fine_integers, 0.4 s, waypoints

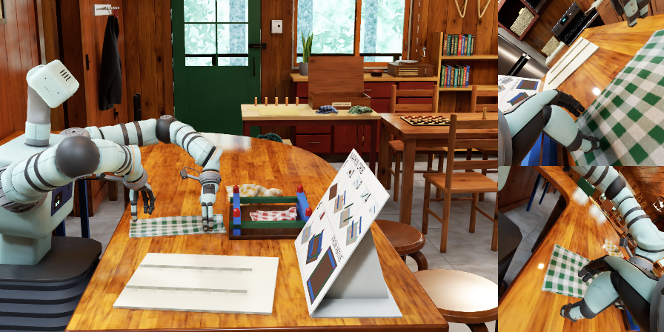R 351 -46 1073, -4 1 -100, 31 95 0, 54, tips 13 6 104, 17 73 105, 4 73 105. L 524 29 1018, 0 -1 -100, -13 99 -1, 49, tips 13 -8 105, 18 -71 105, 3 -71 105. Base. Camera 695 -1695 1626, -3 97 -24, 100 3 0
35147,-4553,107253,-4871,-30659,-122,5417,1285,580,10439,1749,7260,10498,378,7254,10536,52435,2925,101844,2122,-31314,127,4949,1259,-845,10481,1761,-7053,10525,331,-7057,10536,0,0,0

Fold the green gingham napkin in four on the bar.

35170,-4562,107242,-4883,-30669,-119,5437,1292,607,10436,1745,7230,10495,382,7275,10538,51573,4033,102244,2101,-31350,-55,4937,1266,-827,10480,1756,-7089,10523,336,-7073,10536,18,-17,-1
